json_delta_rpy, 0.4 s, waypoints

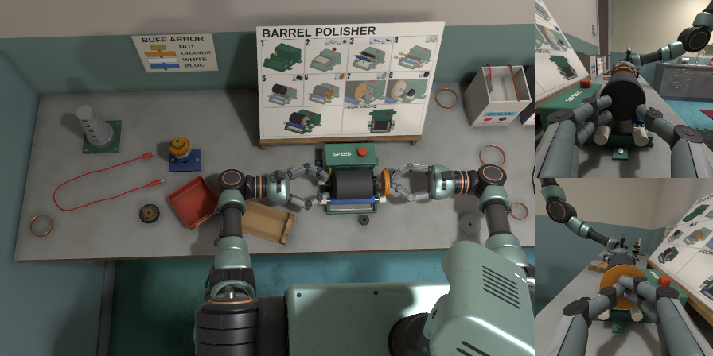R 466 -143 93, 5 100 -5, 98 -5 17, 0, tips 0 -6 144, 12 1 144, -12 7 146. L 466 35 75, 0 -100 -5, -100 0 0, 32, tips 0 25 145, 12 -24 146, -12 -24 147. Base. Camera 28 181 1256, 37 0 -93, -3 -100 -1

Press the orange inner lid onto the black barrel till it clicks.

{"right": {"position": {"x": -0.8, "y": 6.6, "z": -6.1}, "rotation": {"roll": 3.3, "pitch": -0.2, "yaw": -0.1}, "thumb": {"thumb_x": 0.0, "thumb_y": 10.4, "thumb_z": -5.4}, "index": {"index_x": 0.0, "index_y": -5.0, "index_z": -2.6}, "middle": {"middle_x": 0.0, "middle_y": -13.0, "middle_z": -5.0}}, "left": {"position": {"x": -0.1, "y": 0.1, "z": 0.1}, "grip": 0.25, "thumb": {"thumb_x": 0.0, "thumb_y": -0.4, "thumb_z": 0.0}, "index": {"index_x": 0.0, "index_y": -0.1, "index_z": -0.1}, "middle": {"middle_x": 0.0, "middle_y": 0.4, "middle_z": -0.1}}, "base": {"forward": -0.2, "left": 0.2, "turn_left": 0.0}}
